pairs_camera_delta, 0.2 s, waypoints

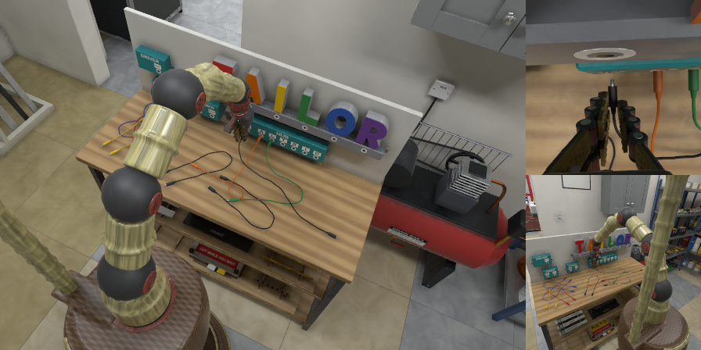R -80 -150 1430, 0 42 91, 91 38 -17, 11. Base. Camera 1164, 9 -57 -82

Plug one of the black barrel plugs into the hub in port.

position x=+7 y=-12 z=+6 rotation rx=+0.5 ry=-0.1 rz=-0.5 grip=-11 | base forward=+0 left=+0 turn_left=+0.0
